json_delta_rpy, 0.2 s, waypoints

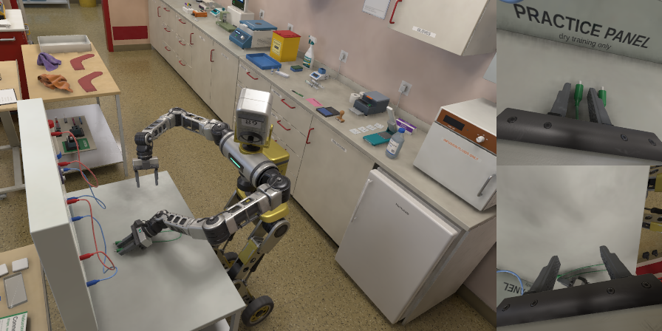R 412 -255 108, 11 39 -91, -97 26 0, 70. L 615 -21 15, 85 -11 -51, -13 -99 0, 30. Base. Camera 812 968 1168, -50 -63 -59, -83 55 11

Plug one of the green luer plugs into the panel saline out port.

{"right": {"position": {"x": 0.1, "y": -0.1, "z": -0.1}, "rotation": {"roll": 0.0, "pitch": 0.1, "yaw": 0.1}}, "left": {"position": {"x": 0.0, "y": 0.2, "z": 0.1}, "rotation": {"roll": 0.0, "pitch": 0.0, "yaw": 0.3}}, "base": {"forward": 0.0, "left": -0.1, "turn_left": 0.0}}
